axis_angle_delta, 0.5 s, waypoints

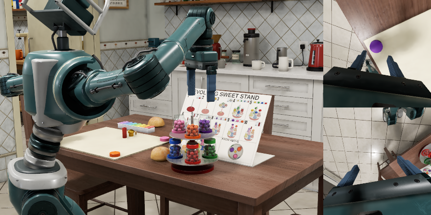R 339 -362 370, -1 0 -100, 0 100 0, 110. L 95 705 76, 0 0 -100, 99 -16 0, 59. Base. Camera -233 -1522 575, 36 92 -18, 93 -37 -2

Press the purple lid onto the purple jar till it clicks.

right position: 0.0 0.0 0.1; rotation: -0.36 -0.92 -0.11 0.5
left position: -0.5 1.0 -1.3; rotation: 0.99 -0.09 -0.11 0.4
base: 0.0 0.0 0.0
